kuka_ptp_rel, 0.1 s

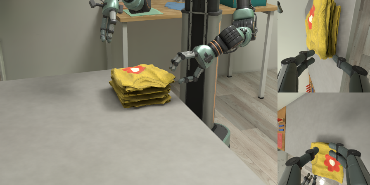R joints 53 -16 68 -5 -88 142, 744 -67 1013, 53 18 -83, -54 -68 -49, 25, tips 0 -22 146, 12 21 147, -12 21 146. L joints 26 14 77 59 -65 -55, 688 191 890, 59 -63 -50, -34 37 -86, 46, tips 0 32 145, 12 -31 146, -12 -31 147. Torso joints 682. Base. Camera 1941 689 1379, -82 -43 -39, -46 89 -1

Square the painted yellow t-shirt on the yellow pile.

R: GRIP(25.5)
L: PTP_REL {A1 -0.47, A2 0.50, A3 0.64, A4 0.44, A5 -0.07, A6 0.18}
L: GRIP(46.5)
